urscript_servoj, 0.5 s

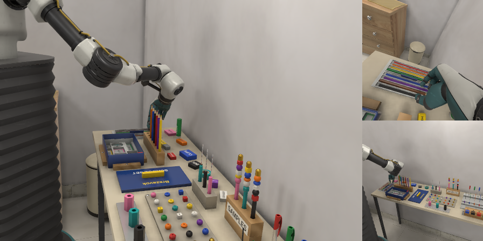R joints -2 50 85 84 -72 -42, 349 -419 55, -26 20 -95, 79 60 -9, 11, tips 15 29 124, 15 65 126, 7 44 73, -10 40 64, -21 38 58. Torso joints 433. Base. Camera -801 -1120 494, 86 42 -29, 45 -89 5
servoj([-0.0340, 0.8653, 1.4777, 1.4710, -1.2509, -0.7275])
rq_move(227)
set_thumb([0.015, 0.029, 0.124])
set_index([0.015, 0.065, 0.126])
set_middle([0.007, 0.044, 0.073])
set_ring([-0.010, 0.040, 0.064])
set_little([-0.021, 0.038, 0.058])
set_torso([0.433])
set_base([0.000, 0.000, 0.0000])

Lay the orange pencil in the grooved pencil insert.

servoj([-0.4452, 0.9405, 2.0831, 0.6781, -1.1689, 0.0304])
rq_move(226)
set_middle([0.006, 0.044, 0.074])
set_ring([-0.010, 0.040, 0.066])
set_little([-0.021, 0.039, 0.060])
set_base([0.000, 0.000, 0.0003])
